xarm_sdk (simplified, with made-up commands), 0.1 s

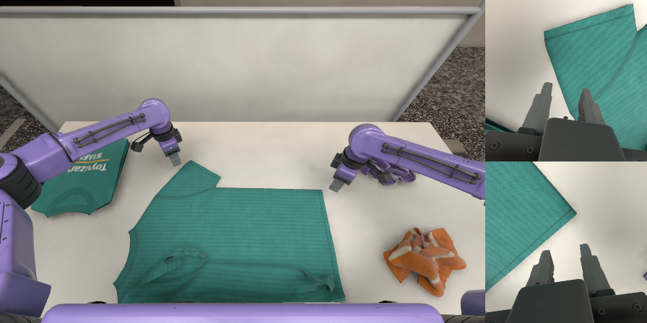R 472 -313 903, 0 0 -100, 84 -55 0, 38. L 575 245 903, 0 0 -100, -85 -52 0, 37. Base. Head 0 54. Camera 123 0 1512, 58 0 -81, 0 -100 0
right.set_servo_cartesian([472.2, -312.9, 902.7, -180.0, 0.2, 56.9])
right.set_gripper_position(339)
left.set_servo_cartesian([574.6, 244.9, 903.1, 180.0, 0.1, -58.7])
left.set_gripper_position(337)
base.move(0.0, 0.0, 0.0)
head.move(-0.1, 54.4)

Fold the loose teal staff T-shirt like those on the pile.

right.set_servo_cartesian([475.0, -304.7, 880.7, -180.0, 0.2, 70.2])
left.set_servo_cartesian([588.3, 232.4, 880.0, 180.0, 0.2, -71.7])
head.move(-0.2, 54.4)
